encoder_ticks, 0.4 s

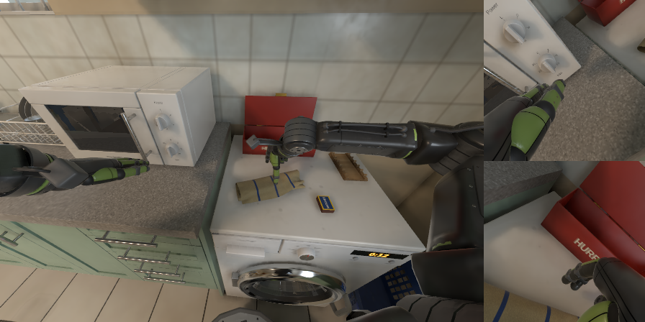R joints 107 57 -103 122 63 -78 80, 476 -228 930, -1 0 -100, 98 -20 -1, 92, tips 15 -7 124, 24 100 126, 7 101 126, -10 40 66, -22 39 60. L joints 88 60 -57 133 82 -91 51, 381 180 1020, 0 0 -100, -94 35 0, 30, tips 56 -104 74, 27 -144 97, 4 -153 102, -17 -145 98, -40 -123 86. Torso joints 330. Base. Camera 104 -21 1309, 75 -19 -64, -25 -97 0
3268,2699,881,3432,2764,1158,2953,92,15,-7,124,24,100,126,7,101,126,-10,40,66,-22,39,60,3050,2733,1405,3566,2981,1013,2624,30,56,-104,74,27,-144,97,4,-153,102,-17,-145,98,-40,-123,86,330,0,0,2048

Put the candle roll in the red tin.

3202,2756,860,3451,2693,1291,2842,96,15,-10,124,24,103,125,7,104,126,-10,40,66,-22,39,60,3050,2733,1405,3566,2980,1013,2623,30,56,-104,74,27,-144,97,4,-153,101,-17,-145,98,-40,-123,86,330,0,0,2048
